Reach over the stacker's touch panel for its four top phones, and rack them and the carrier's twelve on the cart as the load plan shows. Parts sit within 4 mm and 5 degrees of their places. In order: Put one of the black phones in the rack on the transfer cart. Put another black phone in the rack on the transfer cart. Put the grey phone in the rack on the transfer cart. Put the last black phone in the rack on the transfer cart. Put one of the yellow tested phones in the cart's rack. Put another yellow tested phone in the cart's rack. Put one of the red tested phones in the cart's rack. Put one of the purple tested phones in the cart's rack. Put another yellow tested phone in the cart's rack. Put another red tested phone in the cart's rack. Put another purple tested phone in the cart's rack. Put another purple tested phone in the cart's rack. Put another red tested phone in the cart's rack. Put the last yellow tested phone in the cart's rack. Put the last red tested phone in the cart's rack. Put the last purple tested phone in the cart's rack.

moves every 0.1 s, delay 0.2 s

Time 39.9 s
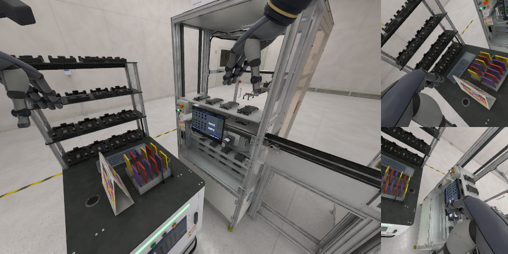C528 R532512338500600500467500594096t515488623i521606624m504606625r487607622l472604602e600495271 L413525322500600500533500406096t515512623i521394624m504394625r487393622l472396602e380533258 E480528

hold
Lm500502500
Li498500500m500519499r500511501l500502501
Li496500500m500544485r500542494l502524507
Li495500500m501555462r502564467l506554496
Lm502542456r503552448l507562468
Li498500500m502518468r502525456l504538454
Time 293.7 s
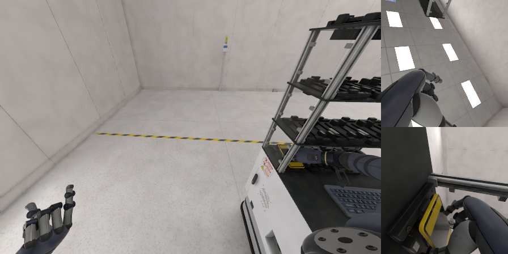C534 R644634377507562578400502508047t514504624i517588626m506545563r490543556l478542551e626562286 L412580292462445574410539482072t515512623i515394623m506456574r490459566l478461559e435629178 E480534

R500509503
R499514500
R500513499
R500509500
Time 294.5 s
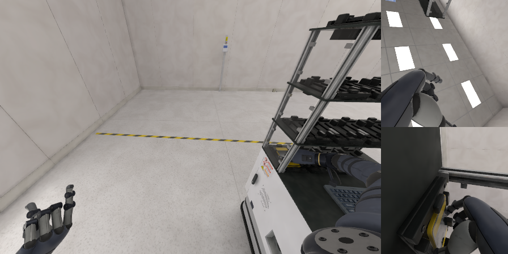C534 R644641381507562578400501508047t514504624i516588626m506545563r490543556l478542551e622571291 L412580292462445574410539482072t515512623i515394623m506456574r490459566l478461559e435629178 E480534

R500501500t500526498
hold
hold
hold
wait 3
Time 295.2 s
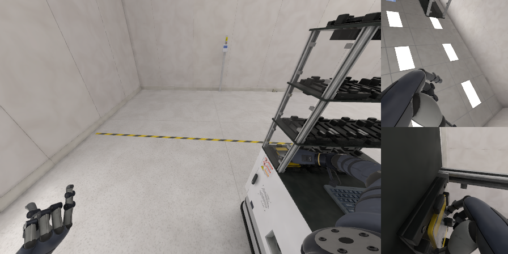C534 R644641381507562578400501508047t513504624i516588626m506545563r490543556l478542551e622571291 L412580292462445574410539482072t515512623i515394623m506456574r490459566l478461559e436629178 E480534

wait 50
R500502500501500501500
R500502500501500502500
R501502501500499502500
R500503501500499502500
R500502500500500502500
hold
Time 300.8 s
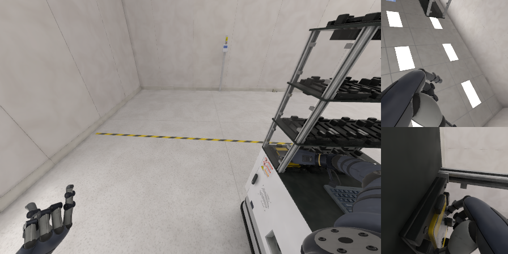C534 R644642381505561579400498507047t513504624i516588626m506545563r490543556l478542551e621573292 L412580292462445574410539482072t515512623i515394623m506456574r490459566l478461559e436629178 E480534

R500502501
hold
hold
hold
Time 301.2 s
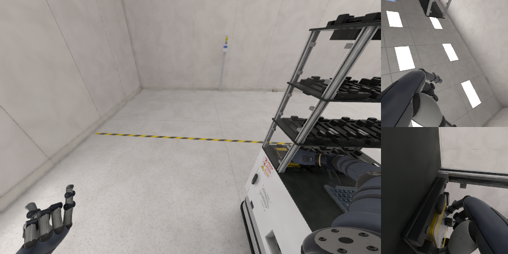C534 R644642381503562579400496507047t513504624i516588626m506545563r490543556l478542551e620575293 L412580292462445574410539482072t515512623i515394623m506456574r490459566l478461559e436629178 E480534

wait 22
R500500500500500500500
hold
hold
hold
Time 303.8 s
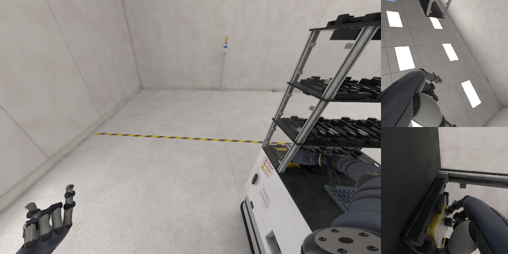C534 R644642381503562579400496507047t513504624i516588626m506545563r490543556l478542551e620575293 L412580292462445574410539482072t515512623i515394623m506456574r490459566l478461559e436629178 E480534

R500501501t502519499i501481499
Rt500506500i500494500
R500502501t500499500i500501500
R500502501500500499500t499498500i500502500
Rt500497500i501503500
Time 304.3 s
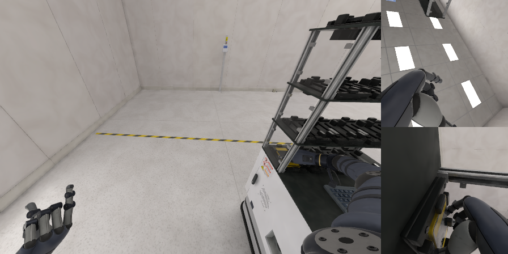C534 R644642381503562579400496507048t513504624i516588625m506545563r490543556l478542551e620575293 L412580292462445574410539482072t515512623i515394623m506456574r490459566l478461559e436629178 E480534

Rt500496500i500504500
Rt502489500i500511500m500499505r500499502l500499501
Rt502487499i500513498m500498507r500498506l501498505
Ri500510498m500498507r500499504l500499504
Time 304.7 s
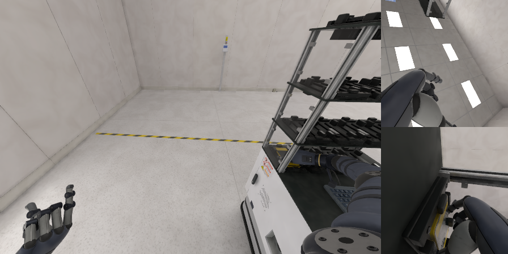C534 R644642381504562579400497507054t513500624i516592625m506545563r490543556l478542551e620575293 L412580292462445574410539482072t515512623i515394623m506456574r490459566l478461559e435629178 E480534

Rm500500506r500499503l500499503
Rt501499500m500500505r500500502l500500502
hold
Rt501500500r500500502l501500502
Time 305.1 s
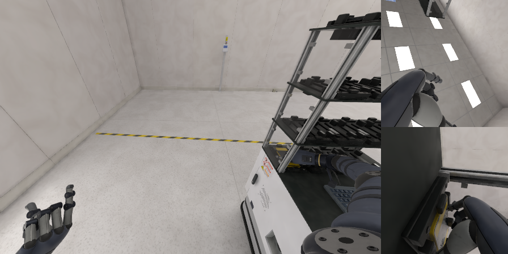C534 R644642381504562579400497507071t514488623i516604624m506543571r490541561l478540555e620575293 L412580292462445574410539482072t515512623i515394623m506456574r490459566l478461559e436629178 E480534

Ri499500500r500500502
Rr500500502l500500502
Rt502501500r500500502l500500502
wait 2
R499499500t501501501r500499501
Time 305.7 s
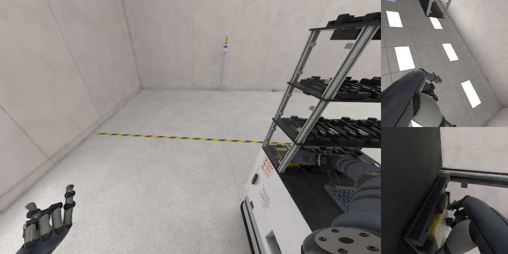C534 R644642381504562579400497507072t515487623i515606624m506543574r490541565l478540559e620575293 L412580292462445574410539482072t515512623i515394623m506456574r490459566l478461559e436629178 E480534

hold
R500497498
R502488491
R503480481
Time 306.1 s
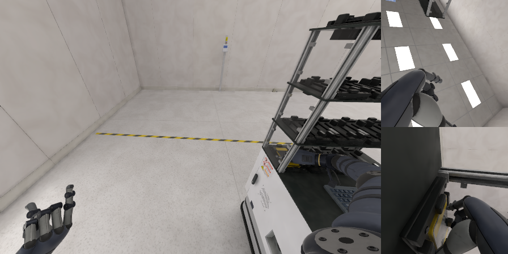C534 R643642381504562579400497507071t516489623i515606624m506543574r490540566l478540559e620575293 L412580292462445574410539482072t515512623i515394623m506456574r490459566l478461559e436629178 E480534

R503481464t499499500
R501489450
R501492444
R501491446499501502500
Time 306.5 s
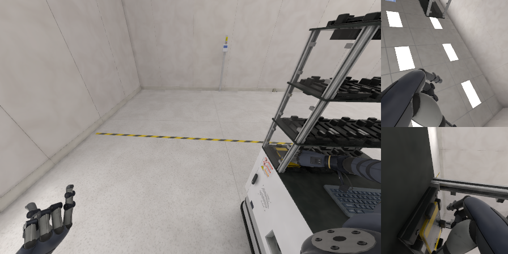C534 R645635370504561579400497508071t516488623i515606624m506543574r490540566l478540559e627562285 L412580292462445574410539482072t515512623i515394623m506456574r490459566l478461559e435629178 E480534

R502482454496504506500
R503473464493507509500e499464483
R503466476491510511500
R503465486490511512500
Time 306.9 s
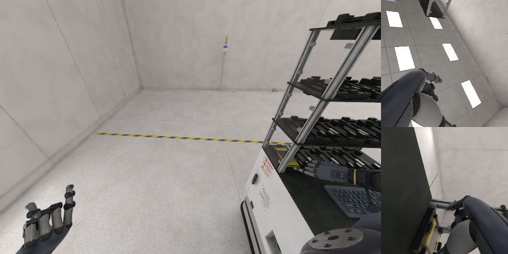C534 R645629348505565576401492513072t515488623i515606624m506543574r490540566l478540559e629543277 L412580292462445574410539482072t515512623i515394623m506456574r490459566l478461559e435629178 E480534

R504465490489511512500
R505466491490511512500
R505468491490511512500
R505469491491511513500
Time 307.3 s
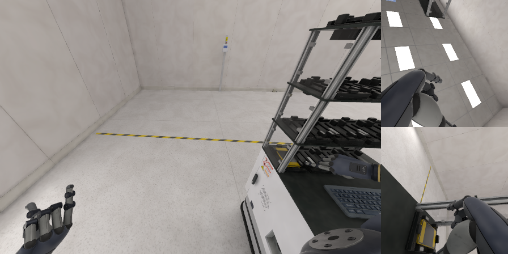C534 R647615341504576565407479531072t515488623i515606624m506543574r490540566l478540559e627529271 L412580292461445574410539482072t515512623i515394623m506456574r490459566l478461559e436629178 E480534

R505470490491512513500
R505471490491512512500
R505472490491512512500
R506474490491512513500
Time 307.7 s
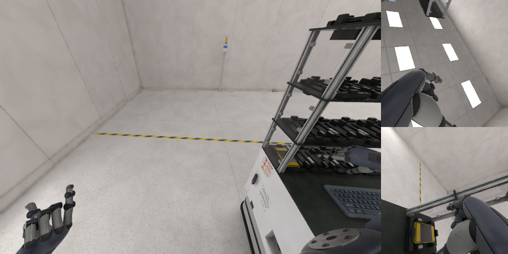C534 R649602337500584554419468550072t515488623i515606624m506543574r490540566l478540559e623519269 L412580292461445574410539482072t515512623i515394623m506456574r490459566l478461559e436629178 E480534

R507476489491512513500
R507477489491512512500
R507479489491512512500
R507480488491512512500
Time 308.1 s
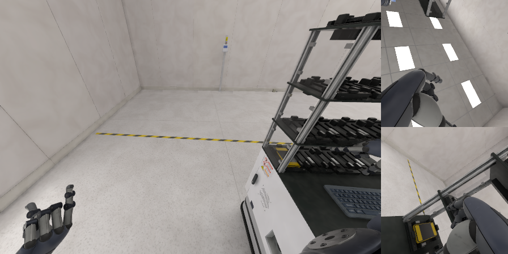C534 R651591332492590543437462568072t515488623i515606624m506543574r490540566l478540559e619512268 L412580292462445574410539482072t515512623i515394623m506456574r490459566l478461559e436629178 E480534

R508482488492512512500
R508484489492512512500
R507487490493510510500
R505489492494508508500
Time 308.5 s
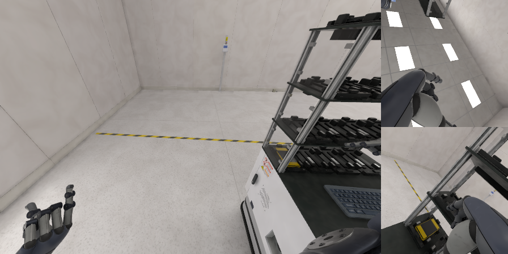C534 R654583327482593533457462582072t515488623i515606624m506543574r490540566l478540559e616507268 L412580292462445574410539482072t515512623i515394623m506456574r490459566l478461559e436629178 E480534

R503494495497505505500
hold
R500500500500500500500
hold
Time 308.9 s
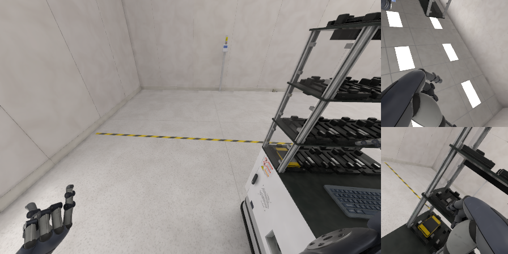C534 R656579323476593529470464588072t515488623i515606624m506543574r490540566l478540559e615505268 L412580292462445574410539482072t515512623i515394623m506456574r490459566l478461559e436629178 E480534

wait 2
B495500502
B486500505
B476500510
B467500514
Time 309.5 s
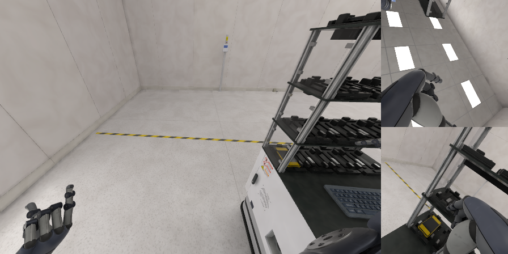C535 R656579323476593529469465588072t515488623i515606624m506543574r490540566l478540559e615505267 L412581292461445574410539482072t515512623i515394623m506456574r490459566l478461559e436629178 E480534

B458499518
B449499520
R499500500 B443499522
B438499524
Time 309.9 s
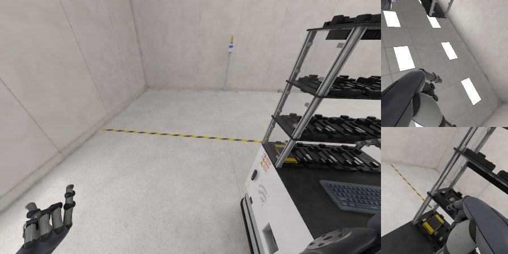C534 R656579323476593529469465588072t515488623i515606624m506543574r490540566l478540559e614505269 L412580292462445574410539482072t515512623i515394623m506456574r490459566l478461559e434629181 E480534

B434498527
B431498528
L500500499 B430498527
B431498526
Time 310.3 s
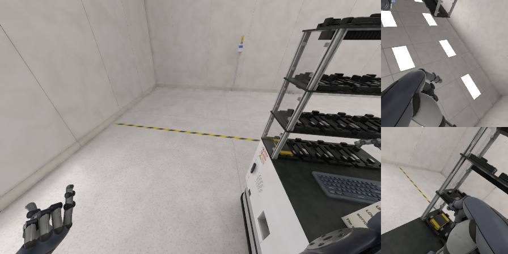C534 R656579324476593529469464588072t515488623i515606624m506543574r490540566l478540559e614505270 L412580292462445574410539482072t515512623i515394623m506456574r490459566l478461559e434629183 E480534

B433498526
B436499524
R500500501 B441499522
B447499521
